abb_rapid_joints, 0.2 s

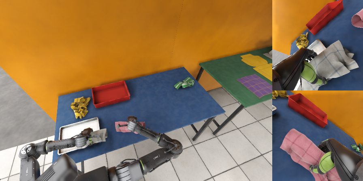R joints 22 85 -24 131 53 -72 63, 405 -361 894, 1 1 -100, 97 -25 1, 47, tips 18 8 124, 21 74 125, 4 66 127, -12 67 121, -28 68 109. L joints 85 16 -92 116 47 -91 93, 425 -33 878, 0 -1 -100, -99 11 0, 80, tips 16 3 124, 21 -93 125, 3 -92 125, -13 -90 121, -28 -89 109. Torso joints 352. Base. Camera -101 -246 1909, 63 -21 -74, -34 -94 -2
T_ROB_R: MoveAbsJ [21.9,85.4,-24.0,131.4,52.9,-71.8,63.0], vmax, fine, tool0;
T_ROB_R: g_MoveTo 47.0;
T_ROB_R: Set_thumb [17.9,7.8,124.3];
T_ROB_R: Set_index [21.2,73.7,125.3];
T_ROB_R: Set_middle [3.9,66.0,127.3];
T_ROB_R: Set_ring [-12.4,66.7,121.1];
T_ROB_R: Set_little [-27.7,68.0,108.9];
T_ROB_L: MoveAbsJ [84.6,16.4,-91.9,115.6,46.6,-90.7,93.0], vmax, fine, tool0;
T_ROB_L: g_MoveTo 80.4;
T_ROB_L: Set_thumb [16.4,2.8,124.4];
T_ROB_L: Set_index [20.7,-93.1,125.5];
T_ROB_L: Set_middle [3.3,-92.1,125.2];
T_ROB_L: Set_ring [-12.5,-90.3,121.4];
T_ROB_L: Set_little [-27.7,-89.0,109.3];
Set_torso [351.8];
Set_base [0.0,0.0,0.0];

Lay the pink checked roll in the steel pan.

T_ROB_R: MoveAbsJ [22.0,85.3,-23.9,131.5,53.0,-72.1,62.9], vmax, fine, tool0;
T_ROB_R: g_MoveTo 32.2;
T_ROB_R: Set_thumb [17.0,33.6,121.3];
T_ROB_R: Set_index [20.8,62.3,123.0];
T_ROB_R: Set_middle [4.2,54.1,122.6];
T_ROB_R: Set_ring [-12.4,65.6,120.8];
T_ROB_R: Set_little [-27.7,67.8,108.9];
T_ROB_L: MoveAbsJ [84.7,16.6,-91.8,115.8,46.7,-90.6,93.0], vmax, fine, tool0;
T_ROB_L: g_MoveTo 65.7;
T_ROB_L: Set_thumb [15.5,-22.1,124.9];
T_ROB_L: Set_index [20.2,-81.1,126.2];
T_ROB_L: Set_middle [3.7,-83.6,124.4];
T_ROB_L: Set_ring [-12.1,-86.6,121.4];
T_ROB_L: Set_little [-27.6,-89.0,109.4];
Set_base [0.0,2.0,0.0];
